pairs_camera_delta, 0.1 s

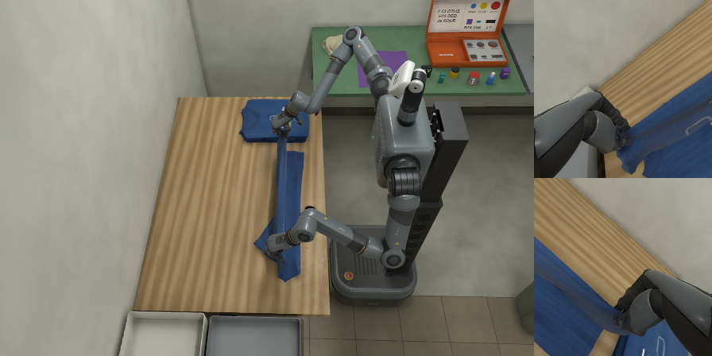R 72 -200 2093, 18 57 80, -98 9 15, 2, tips 16 31 124, 24 49 125, 6 50 125, -13 48 121. L 41 282 1743, 4 58 82, 100 -1 -4, 0, tips 15 -37 124, 24 -52 125, 6 -52 125, -13 -48 121. Base. Camera 1758, -5 -58 -81

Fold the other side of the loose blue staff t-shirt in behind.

R: position x=+12 y=-8 z=-10 rotation rx=-0.2 ry=+0.6 rz=-0.4 grip=-2 thumb thumb_x=+4 thumb_y=+33 thumb_z=-13 index index_x=-1 index_y=-17 index_z=-8 middle middle_x=+0 middle_y=-10 middle_z=-5 ring ring_x=+0 ring_y=+0 ring_z=+0 | L: position x=+14 y=-8 z=-14 rotation rx=+0.0 ry=+0.1 rz=+0.0 thumb thumb_x=+6 thumb_y=-32 thumb_z=-15 index index_x=-2 index_y=+20 index_z=-9 middle middle_x=+0 middle_y=+9 middle_z=-4 ring ring_x=-1 ring_y=+0 ring_z=+0 | base forward=+0 left=+0 turn_left=+0.0
